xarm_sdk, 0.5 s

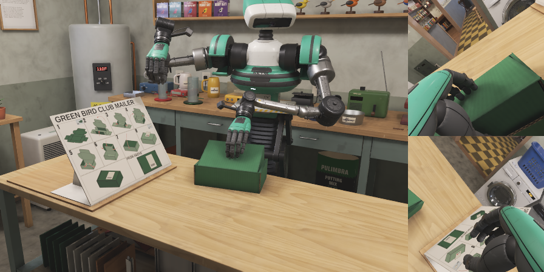R 474 -301 349, -5 -1 -100, 99 16 -5, 29, tips 15 25 125, 21 69 125, 5 69 126, -12 69 122, -27 71 110. L 504 -12 100, 21 -1 -98, -98 -1 -21, 80, tips 15 0 125, 21 -95 126, 4 -96 125, -13 -90 122, -27 -91 108. Base. Camera 1714 305 522, -91 -32 -28, -34 94 0
right.set_servo_cartesian([473.9, -300.8, 348.7, -177.3, -0.1, 99.1])
right.set_gripper_position(255)
right.move_thumb(14.9, 25.1, 124.7)
right.move_index(20.9, 68.8, 125.3)
right.move_middle(4.5, 69.0, 125.6)
right.move_ring(-12.3, 69.0, 121.7)
right.move_little(-27.2, 71.5, 109.6)
left.set_servo_cartesian([503.8, -12.5, 100.4, -168.1, -0.7, -89.4])
left.set_gripper_position(706)
left.move_thumb(14.7, -0.4, 124.6)
left.move_index(20.8, -94.7, 125.7)
left.move_middle(4.1, -95.7, 125.3)
left.move_ring(-12.6, -90.2, 121.6)
left.move_little(-27.2, -91.2, 108.5)
base.move(0.0, 0.0, 0.0)

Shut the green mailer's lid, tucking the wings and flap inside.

right.set_servo_cartesian([474.4, -301.1, 348.3, -177.3, -0.1, 99.1])
right.move_ring(-12.2, 69.0, 122.0)
right.move_little(-27.1, 71.6, 109.7)
left.set_servo_cartesian([495.7, -12.7, 96.6, -172.7, -1.1, -89.4])
left.set_gripper_position(827)
left.move_thumb(14.6, 8.4, 124.8)
left.move_index(20.8, -102.2, 125.6)
left.move_middle(4.1, -102.9, 125.8)
left.move_ring(-12.6, -99.0, 121.5)
left.move_little(-26.7, -96.9, 105.8)
base.move(-0.1, 0.1, 0.0)
